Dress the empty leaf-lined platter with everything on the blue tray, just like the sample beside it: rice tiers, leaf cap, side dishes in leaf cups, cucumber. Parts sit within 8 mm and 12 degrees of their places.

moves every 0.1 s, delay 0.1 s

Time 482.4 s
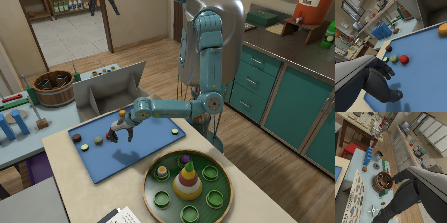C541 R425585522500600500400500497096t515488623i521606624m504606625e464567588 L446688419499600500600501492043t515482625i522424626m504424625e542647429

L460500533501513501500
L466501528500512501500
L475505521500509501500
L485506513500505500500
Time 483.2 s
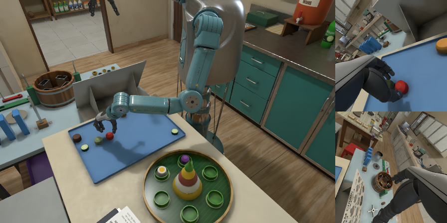C541 R425585522500600500400500497096t515488623i521606624m504606625e464567588 L429689434499600500596501472043t515482625i522424626m504424625e522646433

L500502500
L500509500
L500517500t500496500i500503500m500503500
L500518501t500490500i500509500m500509500
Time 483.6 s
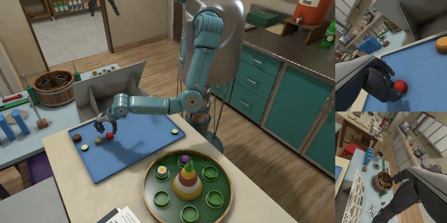C541 R425585522500600500400500497096t515488623i521606624m504606625e464567588 L429692434499600500596501472043t515482625i522424626m504424625e522646433

L500515501t500497500i500504500m500503500
L500508500500500501500t500494499i499504499m500502499
Lt501491498i499505499m500503499
Lt501490498i500506499
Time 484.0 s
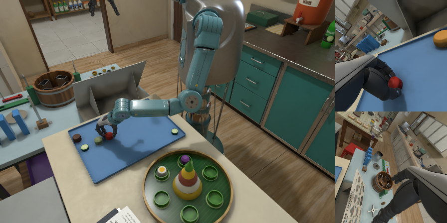C541 R425585523500600500400500497096t515488623i521606624m504606625e464567588 L428697434498600500596502472031t515476624i521430625m504430625e522647435

L500498499i500507499
L501489499t500490498m500504499
L503479495500498500500i500507498e503498497
L512474484500492500500
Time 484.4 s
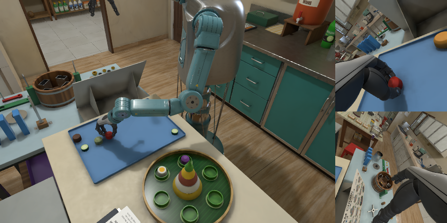C541 R425585522500600500400500497096t515488623i521606624m504606625e464567588 L429694433498600500596502472029t515475624i521431625m504431625e523647434

R500500500 L521474473500486500500
L528480466500482500500
L529487463500480500500
L530495462501480499500
